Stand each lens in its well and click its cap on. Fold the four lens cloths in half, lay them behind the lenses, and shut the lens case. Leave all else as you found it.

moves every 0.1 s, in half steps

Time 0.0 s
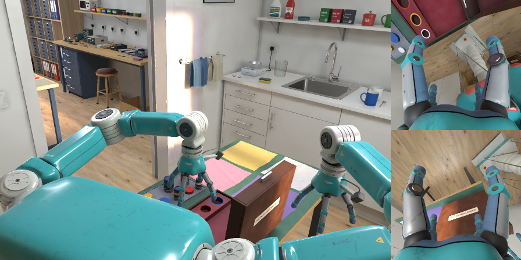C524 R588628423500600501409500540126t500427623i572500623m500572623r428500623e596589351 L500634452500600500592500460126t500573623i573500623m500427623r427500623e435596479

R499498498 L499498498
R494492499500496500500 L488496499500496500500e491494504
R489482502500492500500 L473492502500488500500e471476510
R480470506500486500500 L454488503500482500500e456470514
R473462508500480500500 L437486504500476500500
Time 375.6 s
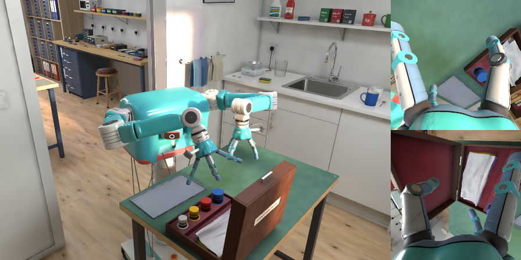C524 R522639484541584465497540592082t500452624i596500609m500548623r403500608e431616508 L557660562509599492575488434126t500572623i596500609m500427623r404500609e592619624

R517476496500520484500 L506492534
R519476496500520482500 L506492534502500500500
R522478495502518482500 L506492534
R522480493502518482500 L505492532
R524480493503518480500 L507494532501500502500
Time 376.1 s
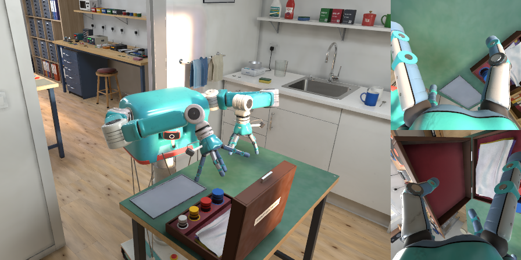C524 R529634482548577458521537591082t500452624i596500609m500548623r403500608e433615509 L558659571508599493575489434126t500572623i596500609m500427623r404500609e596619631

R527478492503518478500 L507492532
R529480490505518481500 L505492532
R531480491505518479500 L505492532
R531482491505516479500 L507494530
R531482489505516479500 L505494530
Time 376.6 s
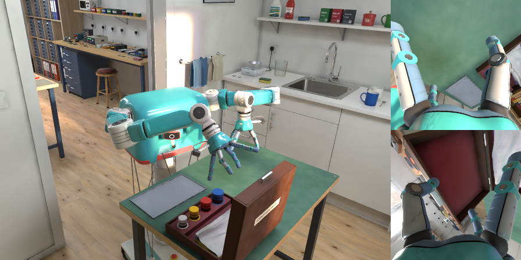C524 R536629479554570453540527588082t500452624i596500609m500548623r403500608e439616511 L560658579508599493575490434126t500572623i596500609m500427623r404500609e599618639

R534482487505516479500 L505494530501500502500
R536484488504516476500 L505494530
R536486488504516476500 L505494530
R536488486506516477500 L506494528
R538488486506516477500 L504496528
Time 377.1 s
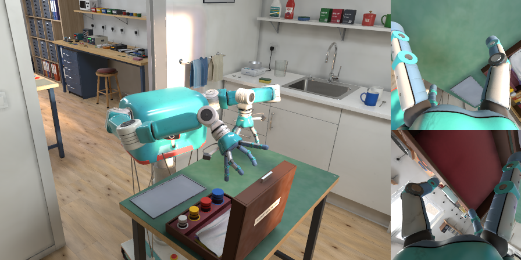C524 R548626475561559447559511580082t500452624i596500609m500548623r403500608e446618513 L562657587506600494575491434126t500572623i596500609m500427623r404500609e601617646

R538488486506514477500 L504496528502500500500
R531490489505510481500 L505496522
R520492492503508486500 L503496515
R509494496
R502496500
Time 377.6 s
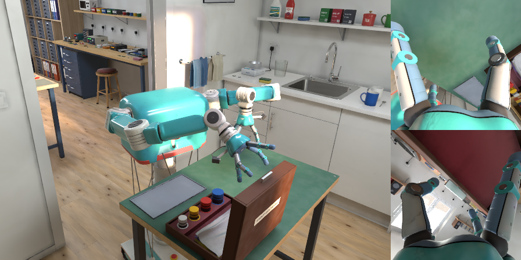C524 R554624472564553445565500576082t500452624i596500609m500548623r403500608e452619516 L563656591506600495575492434126t500572623i596500609m500427623r404500609e602617651

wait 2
L500498502
hold
Rt500504500m500496500
R502500499t500505500m500495500
R508502494
R514506491m500496499r501500500
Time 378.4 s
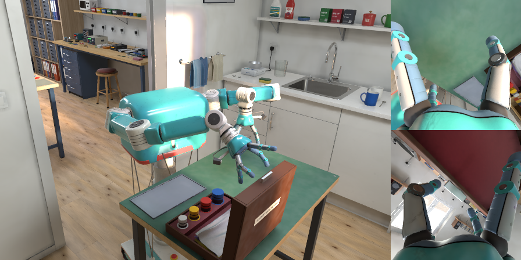C524 R555625471564553445565500576073t500457624i596500609m500544623r404500608e453619516 L563657591506600495575492434126t500572623i596500609m500427623r404500609e602617651

R517510490t500507499i498500502m500490499r502500502
R517512490t500502500i500500499m500497500r500500499
R513512487t500499500m500501501r497500498
R511508490t500497500m500504500
R505506495i502500498m500503500
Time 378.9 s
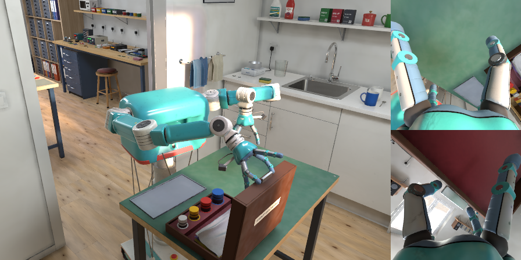C524 R560629468564553445565500576070t500458623i593500611m500541623r404500609e459621520 L563657591506600495575492434126t500572623i596500609m500427623r404500609e602617651

R502500499i502500498r499500499
R500498500i502500498
hold
Ri502500498
Ri502500498
Ri504500496
Rt500504500m500496500
Rt500512500m500488500
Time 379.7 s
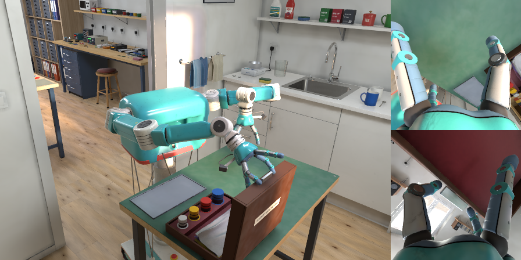C524 R560629468564553445565500576068t500459623i592500612m500541623r403500608e459621520 L563657591506600495575492434126t500572623i596500609m500427623r404500609e602617651

R500494500t500512500
Rt500506499i504500497m500491499r501500501
R502494500t500511496i501500499m500482494r505500504
Rt500520492i498500501m500470487
R500494502t500522491i495500504m500469486r505500504
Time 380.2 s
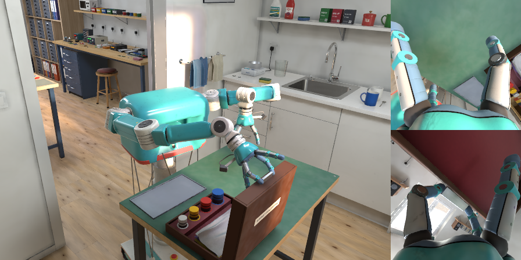C524 R560629467564553445565500576054t500466623i592500612m500534623r407500611e460621521 L563657591506600495575492434126t500572623i596500609m500427623r404500609e602617651

Rt500524490i495500504m500467485r505500504
Rt500524491i495500504r505500504
Ri494500504r506500504
Ri495500503r506500504
Ri496500503r506500504
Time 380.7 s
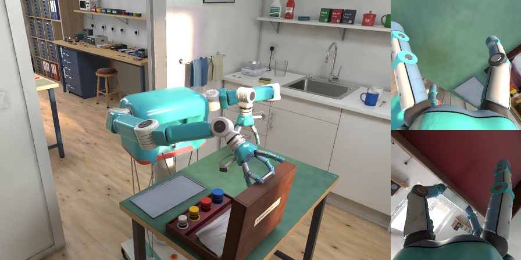C524 R560629467564553445565500576054t500466623i584500618m500534623r415500617e460621521 L563657591506600495575492434126t500572623i596500609m500427623r404500609e602617651

Ri496500503r506500503
Ri496500502r506500503
Ri500500499
Ri502500499r505500502
Ri499500501r504500502
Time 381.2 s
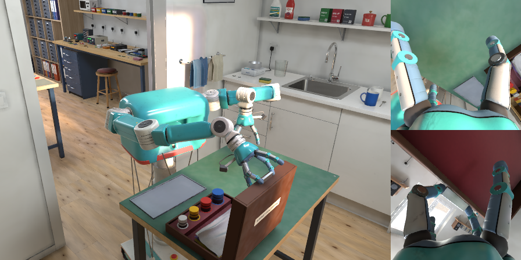C524 R560629467564553445565500576054t500466623i584500618m500534623r422500621e460621521 L563657591506600495575492434126t500572623i596500609m500427623r404500609e602617651

hold
Ri499500500
Ri503500498
Ri503500498
R499492504i499500500
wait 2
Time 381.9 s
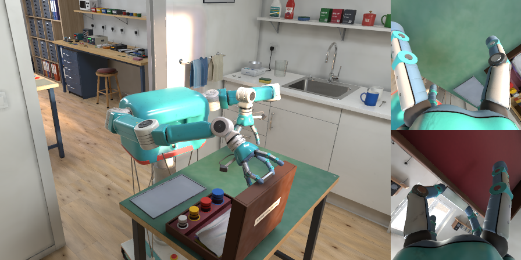C524 R560629467564553445565500576054t500466623i582500619m500534623r425500622e460621521 L563657591506600495575492434126t500572623i596500609m500427623r404500609e602617651

Ri509500494r488500493
Ri511500493
Ri511500492r488500493
Ri509500493r488500492
Ri507500494r489500491
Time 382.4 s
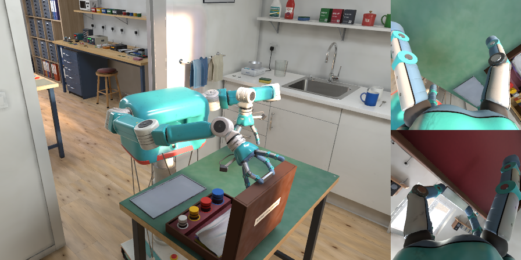C524 R560629467564553445565500576054t500466623i593500611m500533623r409500613e460621521 L563657591506600495575492434126t500572623i596500609m500427623r404500609e602617651

Ri507500494r491500493
Ri504500496r494500495
hold
hold
R494492509500500500500
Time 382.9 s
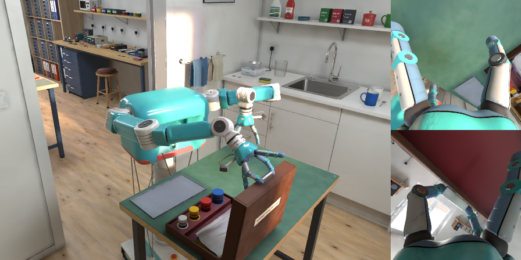C524 R560629467564553445565500576054t500466623i598500607m500533623r401500606e460621521 L563657591506600495575492434126t500572623i596500609m500427623r404500609e602617651

R489492512
R484492515502500500500
R481492518501500502500
R479492520503500503500
R476490523503500503500
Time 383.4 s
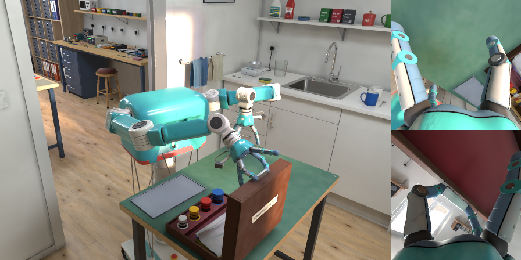C524 R556628471563555446565500576054t500466623i597500607m500533623r401500606e455621518 L563657591506600495575492434126t500572623i596500609m500427623r404500609e602617651

R471490528503500505500
R466492531505500505500
R464494532505500505500
R466494531505500505500
R466496531505500505500
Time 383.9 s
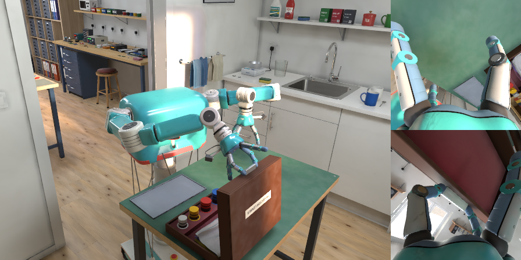C524 R548628478560560448566500575054t500466623i597500607m500533623r401500606e447620513 L563657591506600495575492434126t500572623i596500609m500427623r404500609e602617651

R466498531505500505500
R466500531505500503500
R466502531505500505500
R466504529
R469504526503500503500
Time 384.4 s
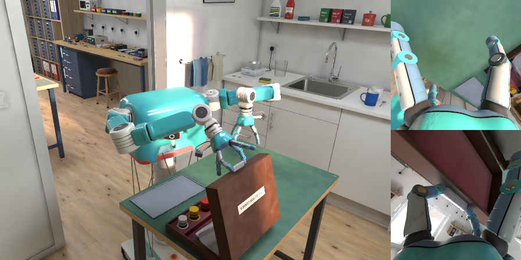C524 R539630486558564450566500575053t500466623i597500607m500534623r401500606e440620510 L563657591506600495575492434126t500572623i596500609m500427623r404500609e602617651

R472504524505498505500
R475504521505500505500
R479504518503500503500
R485502513
R490498508
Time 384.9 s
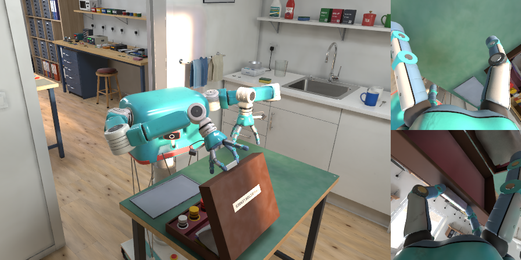C524 R534632490556567452565500576053t500467623i597500607m500534623r401500606e436621509 L563657591506600495575492434126t500572623i596500609m500427623r404500609e602617651

hold
hold
R492498506501500502500
R488502509
R484504515501500502500
R479508518503500503500
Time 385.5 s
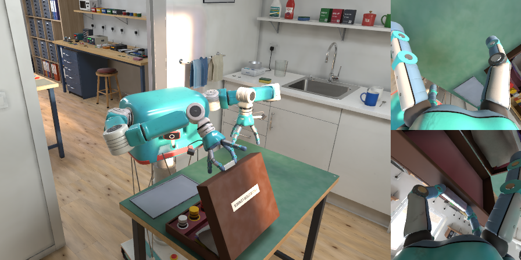C524 R532633492555569452565500576053t500467623i597500607m500534623r401500606e434621508 L563657591506600495575492434126t500572623i596500609m500427623r404500609e602617651

R475512521503500503500
R472514524505500505500
R471516526505500505500
R472518524505500505500
R472520524505500505500
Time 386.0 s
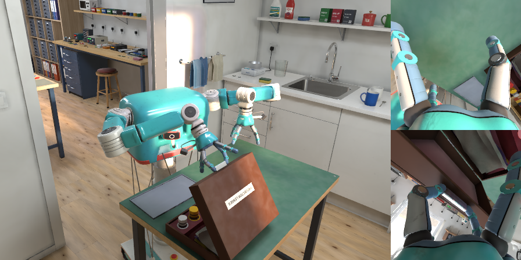C524 R525638498552572455565500576053t500467623i597500607m500534623r401500606e430623507 L563657591506600495575492434126t500572623i596500609m500427623r404500609e602617651

R472522524505500505500
R472524524505500505500e482506496
R472524522505500505500e480504497 Le500504498
R475524521505500505500e484508496
R475526521505500505500e484512496
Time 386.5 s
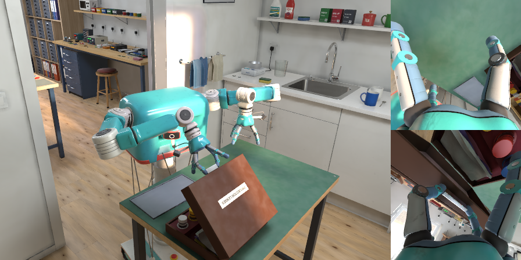C524 R519645504549576458565500576053t500467623i597500607m500534623r401500606e425625506 L563657591506600495575492434126t500572623i596500609m500427623r404500609e602618650

R477526519503500505500e482508498
R477528519505500505500
R477528517505500505500
R477530517505500505500
R478532515505500505500
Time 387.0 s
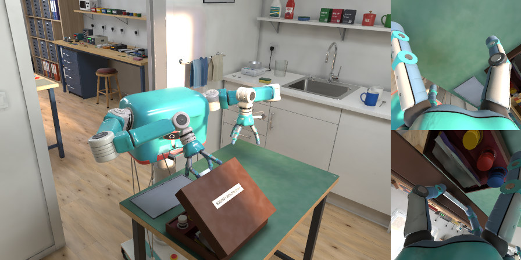C524 R512654509545580461565500576053t500467623i597500607m500534623r401500606e421627505 L563657591506600495575492434126t500572623i596500609m500427623r404500609e602618650

R480532516505500505500
R482534514505500505500
R482534514505500505500
R483534512503500505500
R485536511503500505500
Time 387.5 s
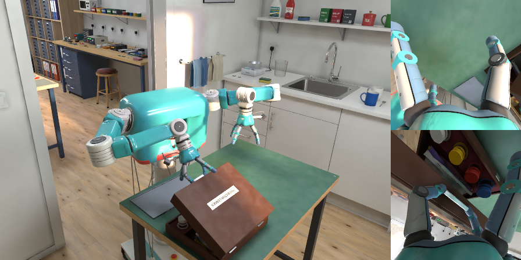C524 R508664513542584464565500576053t500467623i597500607m500534623r401500606e419632505 L563657591506600495575492434126t500572623i596500609m500427623r404500609e602618651

R485534511505500505500
R488532509505500505500
R488532507503500505500
R490532508503500503500
R490532506503500503500
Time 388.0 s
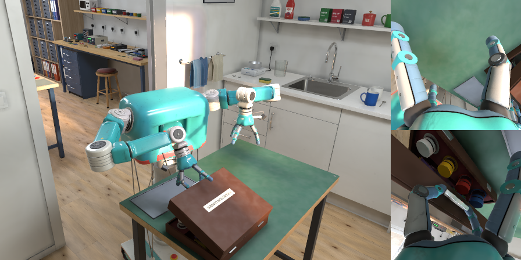C524 R505673516538587467566500576053t500468623i597500607m500535623r401500606e418637505 L563657591506600495575492434126t500572623i596500609m500427623r404500609e602618651

R493530504503500505500
R493524503503500505500e496508499
R496518501e494506499
R496514501502500500500e500506502
R498510501
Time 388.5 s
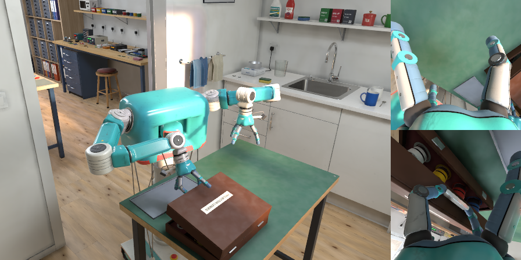C524 R503680517536588470565499576053t500468622i597500607m500535623r401500606e417639505 L563656591506600495575492434126t500572623i596500609m500427623r404500609e602618651

R498504500
hold
hold
R500498498500500502500
R500500500
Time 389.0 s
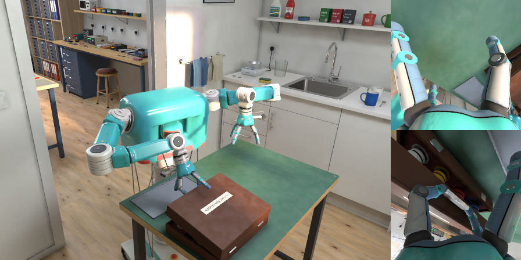C524 R503681518535589470565500576053t500468622i597500607m500535623r401500606e417640505 L563657591506600495575492434126t500572623i596500609m500427623r404500609e602618651

R500504502
R500508502502500500500
R500508502
R500506502
R500508502
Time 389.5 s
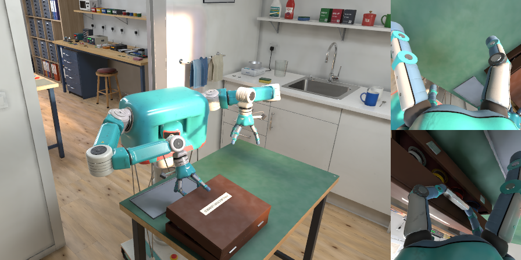C524 R503684518534589470566500575053t500468623i597500607m500535623r401500606e417641505 L563657591506600495575492434126t500572623i596500609m500427623r404500609e602618651

R500508502501500502500
R500508502
R500508502
R500508502502500500500
R500506502
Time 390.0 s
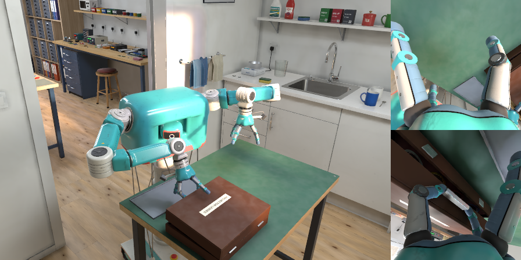C524 R502687518533590472566500575053t500468623i597500607m500535623r401500606e417643505 L563656591506600495575492434126t500572623i596500609m500427623r404500609e602618651

R500506502
R500506502
R501504502501498502500
R501504502
R500504502
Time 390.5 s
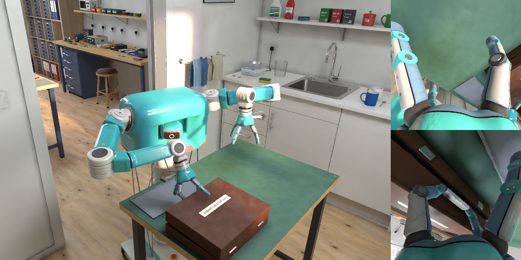C524 R502689518532591472565500576053t500468623i597500607m500535623r401500606e418644505 L563656591506600495575492434126t500572623i596500609m500427623r404500609e602618651

R500504502
R501504502
R501504502502500500500
R500504502
R500506502
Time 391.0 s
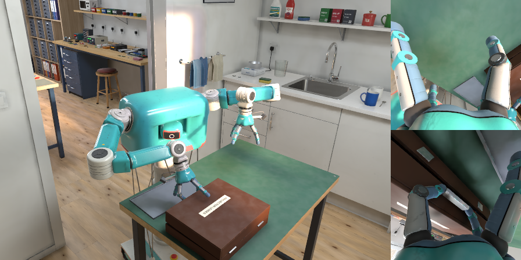C524 R502690518532591473565500576053t500468623i597500607m500534623r401500606e417644505 L563656591506600495575492434126t500572623i596500609m500427623r404500609e602618651

hold
R501506502
R501508502501500502500
R500508502
R500508502
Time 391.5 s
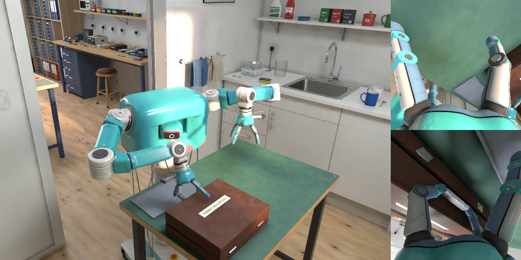C524 R502690518532591473566500576053t500467623i597500607m500534623r401500606e418645505 L563656591506600495575492434126t500572623i596500609m500427623r404500609e602618651

hold
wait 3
R500506500
R500508500
R500508502
R500508502
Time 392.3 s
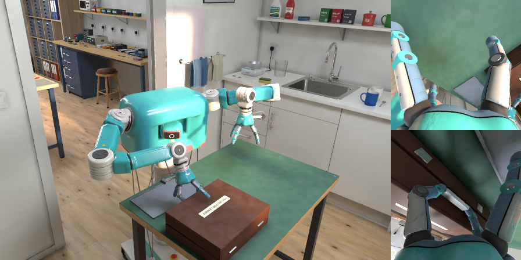C524 R502691518532591473565500576053t500467623i597500607m500534623r401500606e418645505 L563656591506600495575492434126t500572623i596500609m500427623r404500609e602618651

R500508500
R500508500
R500508500
R500510500
hold
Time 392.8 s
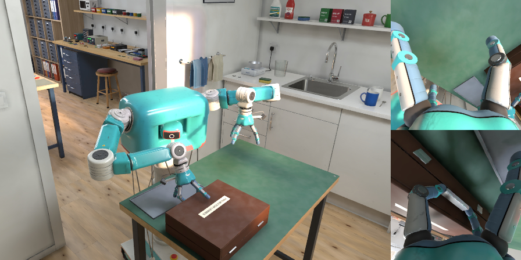C524 R502692518532591473565500576053t500467623i597500607m500534623r401500606e418646506 L563656591506600495575492434126t500572623i596500609m500427623r404500609e602618651

R500508500
R500508500
R500510500
hold
R500512500
hold
R500514500
